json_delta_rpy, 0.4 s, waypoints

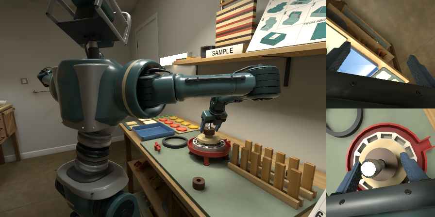R 487 -262 168, 34 36 -87, 72 -69 0, 74. L 302 359 353, 0 0 -100, 0 100 0, 110. Base. Camera -351 -561 461, 80 56 -20, 57 -82 -2

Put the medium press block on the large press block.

{"right": {"position": {"x": -25.9, "y": -12.1, "z": 38.2}, "rotation": {"roll": 0.1, "pitch": -0.3, "yaw": 1.2}}, "left": {"position": {"x": -0.4, "y": 0.0, "z": 0.1}}, "base": {"forward": 0.0, "left": 0.1, "turn_left": 0.0}}
